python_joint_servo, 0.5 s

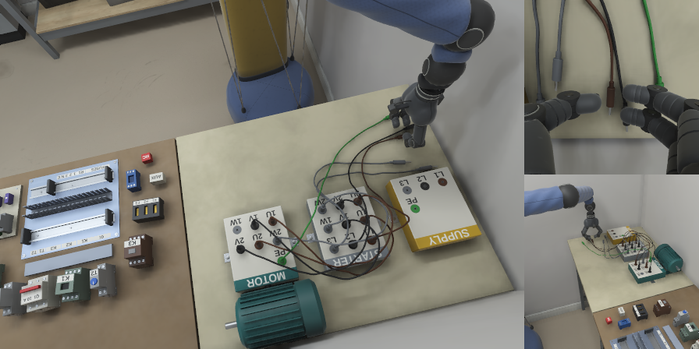R joints 89 -4 -112 61 -70 9 -14, 862 175 40, 0 1 -100, -99 16 1, 23, tips 0 -24 159, 15 22 160, -15 22 160. Torso joints 809. Camera 1202 -289 846, -40 4 -92, 31 95 -9
arm.servo_j([1.548, -0.061, -1.946, 1.067, -1.222, 0.159, -0.251])
arm.gripper.move(0.023)
arm.move_thumb(0.000, -0.024, 0.159)
arm.move_index(0.015, 0.022, 0.160)
arm.move_middle(-0.015, 0.022, 0.160)
torso.move(0.809)

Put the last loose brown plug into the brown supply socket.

arm.servo_j([1.538, -0.062, -1.951, 1.064, -1.209, 0.145, -0.252])
arm.move_middle(-0.015, 0.023, 0.160)
